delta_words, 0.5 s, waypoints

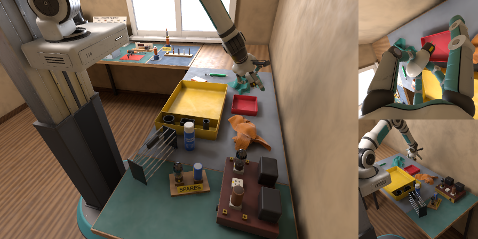R 312 424 852, 49 76 42, -86 49 10, 31, tips 0 -22 145, 92 -29 144, 14 21 146, -13 19 145, -94 -30 144. Base. Camera 632, -4 62 79, 100 6 0

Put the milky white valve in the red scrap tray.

R right 22 down 67 away 70 tipnear 20 ccw 32 tipright 9 close 14t500533476i500500500m483470479r516472479l500500500 B500500500
